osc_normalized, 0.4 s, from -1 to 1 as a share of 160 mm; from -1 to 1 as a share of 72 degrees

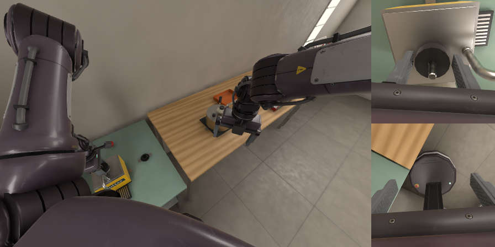R 442 -41 378, 0 0 -100, 0 -100 0, 110. L 218 496 161, 0 -1 -100, -71 -71 0, 58. Base. Camera 129 30 764, 62 23 -75, 34 -94 0

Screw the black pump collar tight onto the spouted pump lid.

[0.000, 0.000, 0.000, 0.000, 0.000, 0.000, -1.00, -0.005, 0.002, 0.000, 0.000, 0.000, 0.000, 0.16, 0.000, 0.000, 0.000]
